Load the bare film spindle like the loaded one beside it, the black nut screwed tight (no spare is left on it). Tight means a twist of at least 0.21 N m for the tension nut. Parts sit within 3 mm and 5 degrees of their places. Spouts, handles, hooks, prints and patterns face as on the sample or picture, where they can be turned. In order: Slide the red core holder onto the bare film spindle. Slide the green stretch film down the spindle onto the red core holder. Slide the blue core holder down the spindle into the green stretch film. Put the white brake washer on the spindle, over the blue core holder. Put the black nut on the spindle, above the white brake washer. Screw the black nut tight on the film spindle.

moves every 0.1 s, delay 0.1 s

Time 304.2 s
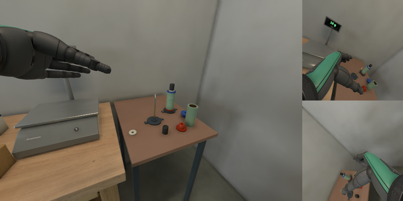C524 R570476312451530582587513547096t515488623i521606624m504606625r487607622l472604602e619510214 L467508314573536559561504421096t515512623i521394624m504394625r487393622l472396602e386550258 E495509

hold
B500500504
B500500514
B500500528
B500500541
B500500553
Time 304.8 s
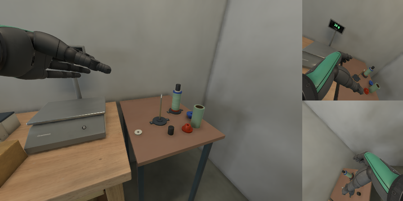C524 R570476312451530582587513547096t515488623i521606624m504606625r487607622l472604602e618510214 L467508314573536559561504421096t515512623i521394624m504394625r487393622l472396602e385550258 E495509

B500500562
B500500569
B500500572
B500500573
B500500571
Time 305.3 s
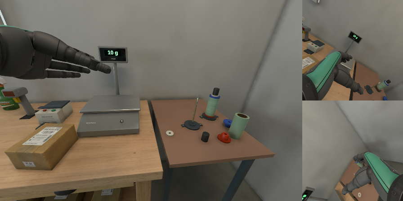C524 R570476312451530582587513547096t515488623i521606624m504606625r487607622l472604602e619510210 L467508314573536559561504421096t515512623i521394624m504394625r487393622l472396602e388550261 E495509

B500500566
B500500558
B500500549
B500500537
B500500523
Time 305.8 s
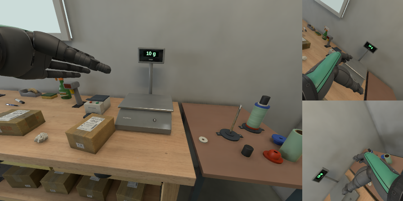C524 R570476312451530582587513547096t515488623i521606624m504606625r487607622l472604602e619510212 L467508314573536559561504421096t515512623i521394624m504394625r487393622l472396602e387550259 E495509

B500500509
hold
hold
B500500500 E492502
E469506
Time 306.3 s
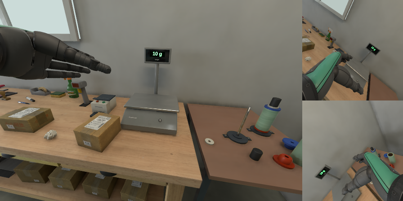C524 R569476312451530582587513547096t515488623i521606624m504606625r487607622l472604602e619510214 L467508314573536559561504421096t515512623i521394624m504394625r487393622l472396602e386550257 E495509

E436512
E404518
E384522
E380523
E395520
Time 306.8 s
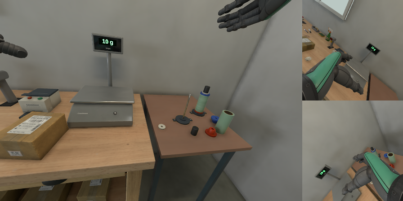C526 R529475334423530556561513578096t515488623i521606624m504606625r487607622l472604602e613510263 L434507295544536583588504452096t515512623i521394624m504394625r487393622l472396602e382549211 E471513

E425514
hold
hold
hold
hold
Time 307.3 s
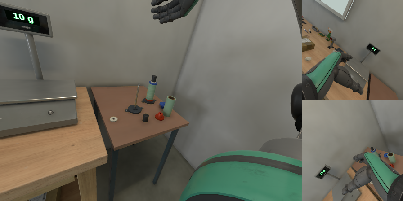C526 R493475339409530529534513593096t515488623i521606624m504606625r487607622l472604602e595510298 L415508272515536592598504482096t515512623i521394624m504394625r487393622l472396602e392549176 E452517

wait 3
Rm500499500
Ri498500500m500485500r500492501l500499501
Ri496500500m500453485r500462496l502480507
Ri495500500m501445465r502437471l505448498
Rm502457453r502446450l507437471
Ri498500500m502481463r502472451l505457452
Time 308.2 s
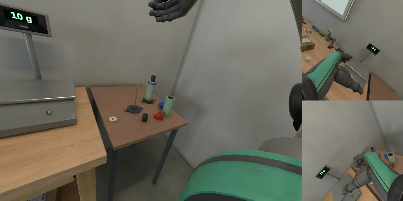C526 R492475339409530528533513593081t515488623i518606624m504562611r487568617l474581609e595510298 L415508272515536592598504482096t515512623i521394624m504394625r487393622l472396602e392549175 E452517

Rr501495472l502486460
Rl500500482
Rr500501497
R502504502500501500500t500505501i499495501r500500498l501500498
R504511505500502499500t500511501i499489501
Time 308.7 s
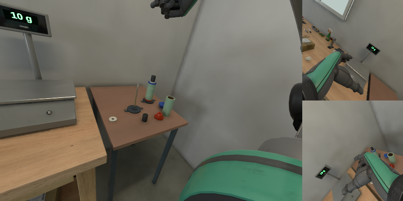C526 R492475339409530528533513593072t515488623i516605624m506543574r490540567l478539561e595510298 L415508272515536592598504482096t515512623i521394624m504394625r487393622l472396602e392549175 E452517

R507521510499503498500t500512501i500488501
R511530516499505496500t500513500i500487500
R513536522499506496500t500512500i500487500
R512537524499506496500t500513500i500488500
R510538525498506496500t500508500m500500499e470560540
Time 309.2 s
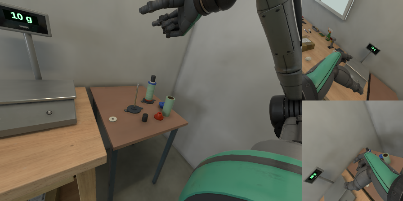C526 R497486344412534533539512591049t515503624i515590625m506543574r490540566l479539560e595523306 L415508272515536592598504482096t515512623i521394624m504394625r487393622l472396602e392549175 E452517

R509539526498507495500t500501500i500499500m500501500e461566536
R511542528499508495500t500503500i500498500e467563520
R513543527499508495500t500512499i501487499m500500499r500500499l500501499e478555505 L500499499
R515543526498508495500t499500500i500499500m500499500r501500500l500501500
R516543524498508495500t500499500i500502500r500500501
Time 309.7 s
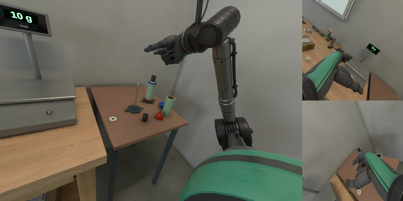C526 R504510360420542543551511585031t515515624i515577625m506544574r490540566l479539560e579556320 L415508272515536592598504482096t515512623i521394624m504394625r487393622l472396602e392549175 E452517

R516544523498508495500t500496500m500500501r500500501l500500501
R517545522499508495500
R518545521499508495500
R519544518498508495500e507528476
R520544516498508495500e509525474
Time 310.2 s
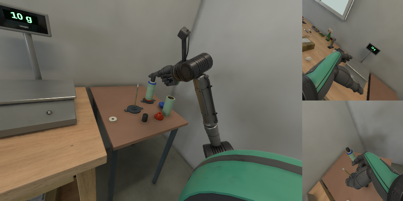C526 R512532371429550551562509578032t515514624i515579625m506543574r490540566l479539560e576578311 L415508272515536592598504482096t515512623i521394624m504394625r487393622l472396602e392549175 E452517

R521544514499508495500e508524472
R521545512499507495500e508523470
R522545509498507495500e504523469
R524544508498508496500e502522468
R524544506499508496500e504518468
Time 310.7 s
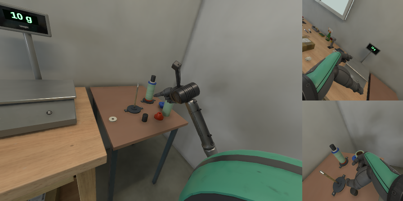C526 R524557379442557558573505569032t515514624i515579625m506543575r490540566l478539560e579592296 L415508272515536592598504482096t515512623i521394624m504394625r487393622l472396602e392549175 E452517

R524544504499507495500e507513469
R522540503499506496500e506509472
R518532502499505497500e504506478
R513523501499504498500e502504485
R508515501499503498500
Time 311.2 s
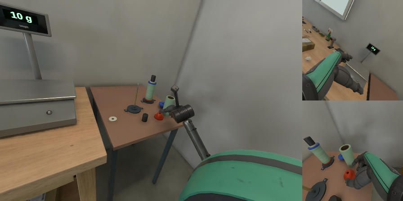C526 R538582382454563563581501558032t515514624i515579625m506543575r490540566l478539560e582598280 L415507272515536592598504482096t515512623i521394624m504394625r487393622l472396602e392549175 E452517

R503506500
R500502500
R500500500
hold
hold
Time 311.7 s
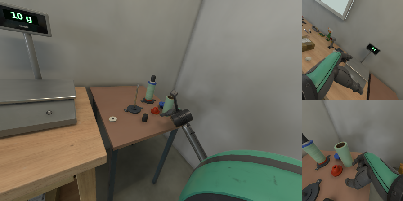C526 R540586382457564564583500556032t515514624i515579625m506543575r490540566l478539560e582599277 L415508272515536592598504482096t515512623i521394624m504394625r487393622l472396602e392549175 E452517

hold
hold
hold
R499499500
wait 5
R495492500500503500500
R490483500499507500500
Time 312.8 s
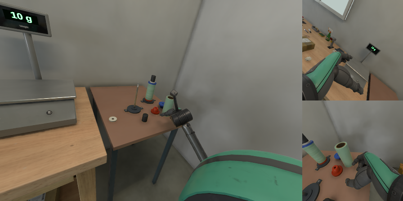C526 R539585382458564564583500555032t515514624i515579625m506543575r490540566l478539560e582599278 L415507272515536592598504482096t515512623i521394624m504394625r487393622l472396602e392549175 E452517

R485471498498512500500
R483464496498514500500e484484548
R488471497499511500500
R494484498499506500500
R496490499499504500500
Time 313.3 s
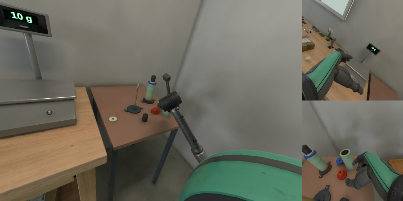C526 R533571382471566569592501538032t515514624i515579625m506543575r490540566l478539560e576594296 L415508272515536592598504482096t515512623i521394624m504394625r487393622l472396602e392549175 E452517

R496490499500503500500
R496490499500503500500
R496491499499503500500
R496491499499504500500
R498489501501504500500e483502507
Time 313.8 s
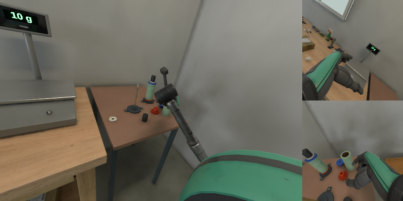C526 R531566381475567570595502532032t515514624i515579625m506543575r490540566l478539560e572591303 L415508272515536592598504482096t515512623i521394624m504394625r487393622l472396602e392549175 E452517

R500487503502504501500e446527495
R497489499500504500500e407539485
R488483495498508499500e401517495
R481469495497514499500e417487512
R480464498498515499500e435473516
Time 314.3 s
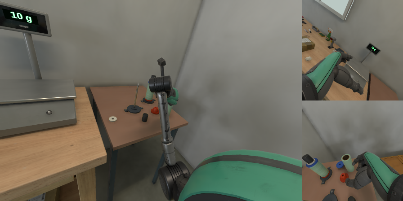C526 R527558380483567572598502521032t515514624i515579625m506543575r490540566l478539560e540599303 L415508272515536592598504483096t515512623i521394624m504394625r487393622l472396602e392549175 E452517

R482472502499513500500e451474509
R485491506499511500500e465485500
R489509510499510500500e476496492
R494526514499512500500e486503490
R498537517499515500500
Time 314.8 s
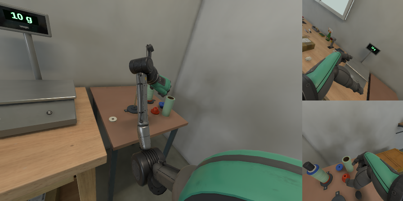C526 R520552384500570572600502498032t515514624i515579625m506543575r490540566l478539560e515589307 L415508272515536592598504482096t515512623i521394624m504394625r487393622l472396602e392549175 E452517

R500545518498517500500
R502547518498518500500
R503544517498517500500
R504540515498516500500
R504531512499512500500
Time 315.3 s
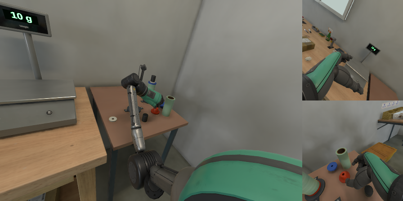C526 R521576393523572565594501466032t515514624i515579625m506543575r490540566l478539560e512590304 L415508272515536592598504482096t515512623i521394624m504394625r487393622l472396602e392549175 E452517

R503521508499508500500
R502510504499505500500
R501503502
hold
hold
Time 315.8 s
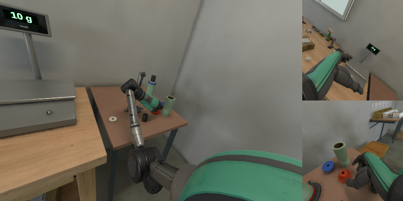C526 R523585396531573561590499456032t515514624i515579625m506543575r490540566l478539560e511587307 L415508272515536592598504482096t515512623i521394624m504394625r487393622l472396602e392549175 E452517

R502504503
R504510507
R505513511
R506514512
R505513511
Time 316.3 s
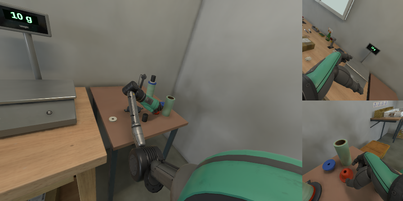C526 R524589399531573561590499456032t515514624i515579625m506543575r490540566l478539560e512587307 L415508272515536592598504482096t515512623i521394624m504394625r487393622l472396602e392549175 E452517

R505511510t500503500i500498500
R504509508t500505500i500495500
R503507506
R502504504t500504500i500496500
Rt500504500i500496500
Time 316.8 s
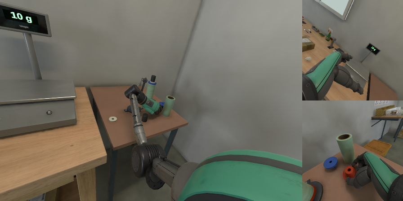C526 R527595404531573561590499456026t515519624i515575625m506543575r490540566l478539560e513586309 L415508272515536592598504482096t515512623i521394624m504394625r487393622l472396602e392549175 E452517

Ri500496500
Rt500503500i500496500
Rt500503500i500496500
Rt500503500i500496500
Rt499500500i500499500
Rt500508498i500492498m500500498r500500498l500500498
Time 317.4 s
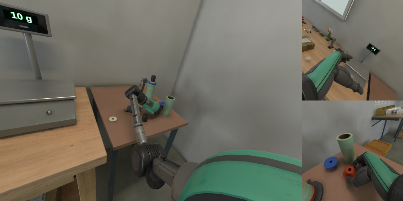C526 R527595404530573561590500456019t515522624i515570626m506543575r490540566l478539560e514586309 L415508272515536592598504482096t515512623i521394624m504394625r487393622l472396602e392549175 E452517

Rt501516496i502484496m500500497r500500497
Rt502521494i503480494m500500497l501500497
Rt502520495m500500497r500500497
Rt502520495i502480494m500500497r500500497l501501497
R500498500m500500497r500500497
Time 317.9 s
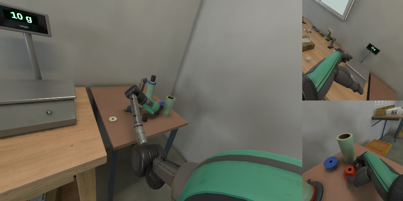C526 R527595404530573561590499456017t515524624i516569625m506544571r490540563l479540557e514586309 L415508272515536592598504482096t515512623i521394624m504394625r487393622l472396602e392549175 E452517

R500491499m500500497r500500497l500500498
R500484499500499500500m500500497r500500497l500500498
R500481496500496500500
R499481493500492500500m500500497r500501497l500501498
R496476488500488500500
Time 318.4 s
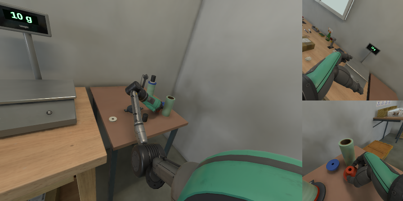C526 R526588403528573562592500460017t515524624i515569625m506544566r490540559l479540553e513586309 L415508272515536592598504482096t515512623i521394624m504394625r487393622l472396602e392549175 E452517

R494469484500485500500
R492464483500484500500m500501498r500501499l500501498e505510492
R491462484500483500500
R490462485500482500500
R487462487500482500500r499501499
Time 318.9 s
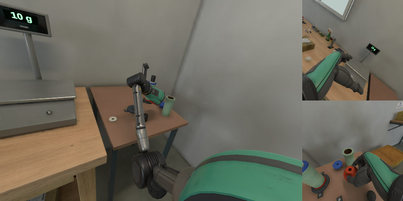C526 R521570395507573568599500489017t515524624i515569625m506545563r490541557l478542551e515591305 L415508272515536592598504482096t515512623i521394624m504394625r487393622l472396602e392549175 E452517

R485462491500482499500
R483463495500482499500
R480464501501482500500
R477467506501482500500
R474473511500482500500
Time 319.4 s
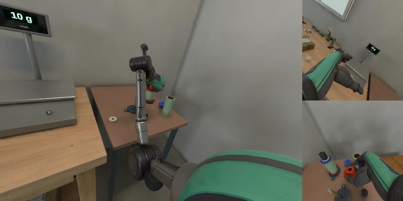C526 R511550393484573566597500523017t515524624i515569625m506545563r490542556l478542551e512586308 L415508272515536592598504482096t515512623i521394624m504394625r487393622l472396602e392549175 E452517

R472480516500482500500
R472492518500483501500e496489506
R474503516500485501500e500497502
R481509510500489500500e503503500
R489509504501493500500e506506499
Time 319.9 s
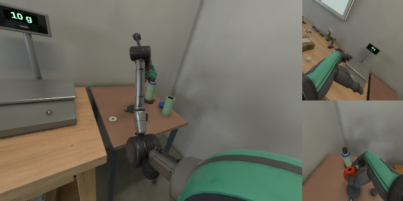C526 R496545401465573558586500552017t515524624i515569625m506545563r490542556l478542551e508579312 L415508272515536592598504482096t515512623i521394624m504394625r487393622l472396602e392549175 E452517

R495506501501496501500e508506501
Re508502503
hold
R500499500500500500500
hold
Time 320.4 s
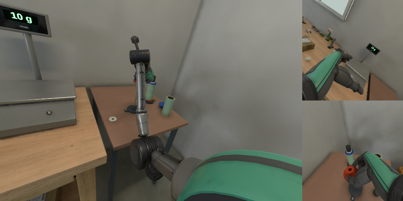C526 R493547402462573557583500556017t515524624i515569625m506545563r490542556l478542551e511581312 L415508272515536592598504482096t515512623i521394624m504394625r487393622l472396602e392549175 E452517

hold
R500500500
R501502500
R501504501
R500505501
R500505500
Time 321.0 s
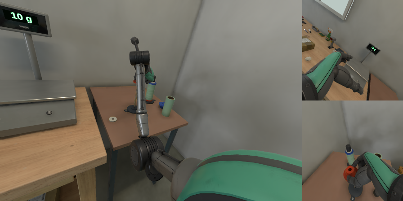C526 R493549402462573557583500556017t515524624i515569625m506545563r490542556l478542551e512581312 L415508272515536592598504482096t515512623i521394624m504394625r487393622l472396602e392549175 E452517

R501505500
R501505500
R500504500
hold
Rt501520495r500501500
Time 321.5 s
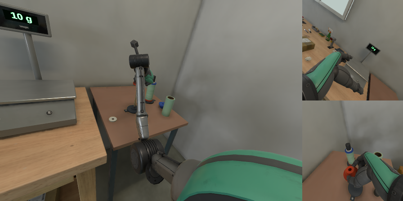C526 R493551402462573557583500556017t515524624i515569625m506545563r490542556l478542551e512583311 L415508272515536592598504482096t515512623i521394624m504394625r487393622l472396602e392549175 E452517

hold
hold
R501509499
R500520499
R500531500e513519490
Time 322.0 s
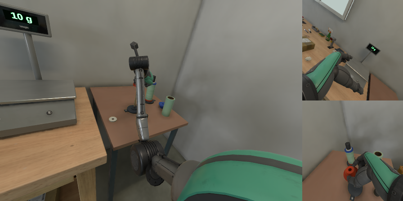C526 R493554402462573557583500556017t514524624i515569625m506545563r490543556l478542551e512584310 L415508272515536592598504482096t515512623i521394624m504394625r487393622l472396602e392549175 E452517

R500539500e522522491
R501543500e521523487
R500544500e515521483
R500543500e512519482
R500541500e516516486
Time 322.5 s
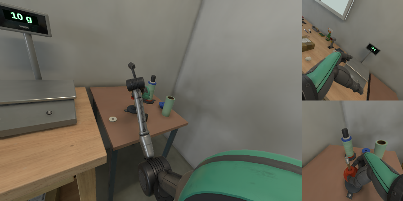C526 R493576402462573557583500556017t514524624i515569625m506545563r490543556l478542551e521596303 L415508272515536592598504482096t515512623i521394624m504394625r487393622l472396602e392549175 E452517

R500532500e516512491
R501522500e514507496
R500516500e510504497
R500511500
hold
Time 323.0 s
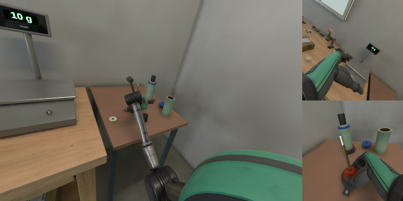C526 R493590402462573557583500556017t514524624i515569625m506545563r490543556l478542551e528601298 L415508272515536592598504482096t515512623i521394624m504394625r487393622l472396602e392549175 E452517

hold
R500500500
hold
Rt502516496i503485496
Rt501505499i501495499
Rt500499500i500501500
